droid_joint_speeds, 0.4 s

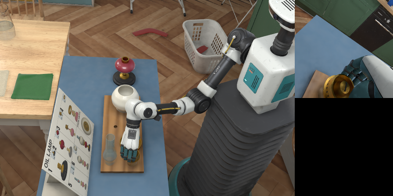R joints 33 -9 76 22 -87 -53, 563 -68 853, 0 0 -100, 51 86 0, 50, tips 15 17 124, 21 82 125, 3 81 125, -12 78 122, -27 81 109. Torso joints 382. Base. Camera 968 666 2121, -35 -59 -73, -90 43 9

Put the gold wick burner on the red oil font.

[0.04, -0.02, 0.15, -0.02, -0.18, 0.08, 0.64, -0.002, -0.002, 0.002, 0.002, -0.006, 0.000, 0.002, -0.012, -0.003, 0.000, -0.013, 0.000, 0.000, -0.013, 0.000, 0.000, 0.000, 0.000, 0.000]
